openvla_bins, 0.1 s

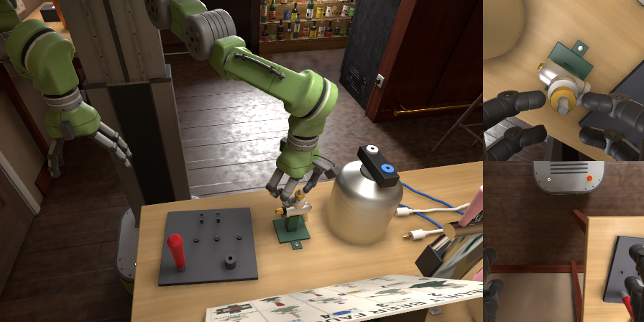R -332 3 663, 0 74 67, 98 -13 15, 126, tips 18 -74 147, 18 74 147, -18 74 147, -18 -74 147. L 119 75 691, 0 74 67, -73 45 -51, 31, tips 18 23 130, 18 -24 131, -18 -23 131, -18 23 130. Base. Camera 644, 0 -74 -67

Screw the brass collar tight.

128 128 128 128 128 128 255 128 128 128 128 128 128 128 128 128 128 128 128 128 128 128 128 128 128 26 128 124 128 128 132 128 128 132 128 128 123 128 128 128 128
